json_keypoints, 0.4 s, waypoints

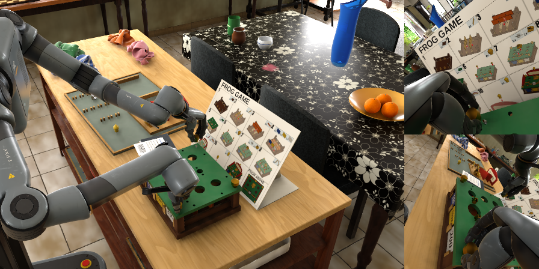R 494 -297 135, 0 0 -100, 23 97 0, 17, tips 17 30 123, 25 63 124, 6 64 125, -14 42 57. L 636 -7 152, 0 0 -100, -84 -54 0, 17, tips 16 -30 123, 25 -63 125, 6 -64 125, -14 -43 57. Base. Camera 326 -1125 983, 23 78 -58, 96 -29 -1
{"right": {"points": [494.1, -297.2, 254.6, 490.0, -314.9, 134.5, 498.4, -278.9, 134.6], "thumb": [16.8, 30.0, 123.0], "index": [25.0, 62.9, 124.4], "middle": [5.6, 64.2, 124.6], "ring": [-13.5, 42.5, 56.6]}, "left": {"points": [635.1, -7.4, 272.2, 620.0, -17.3, 152.2, 651.0, 2.7, 152.3], "thumb": [16.1, -30.0, 123.4], "index": [25.0, -63.1, 124.8], "middle": [5.6, -63.9, 124.6], "ring": [-13.6, -43.1, 56.5]}, "base": [0.0, 0.0, 0.000]}

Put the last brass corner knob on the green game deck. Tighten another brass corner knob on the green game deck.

{"right": {"points": [494.0, -296.9, 254.9, 491.7, -307.4, 134.9, 496.7, -285.9, 134.9], "thumb": [18.8, 47.7, 117.2], "index": [23.9, 53.8, 121.5], "middle": [5.6, 55.2, 121.3], "ring": [-13.4, 42.1, 56.5]}, "left": {"points": [635.2, -9.5, 268.8, 627.0, -16.1, 148.8, 645.5, -4.2, 148.9], "thumb": [18.4, -49.0, 117.4], "index": [24.0, -52.8, 121.7], "middle": [5.6, -53.2, 120.5], "ring": [-13.4, -42.7, 56.5]}, "base": [0.0, 0.1, 0.000]}
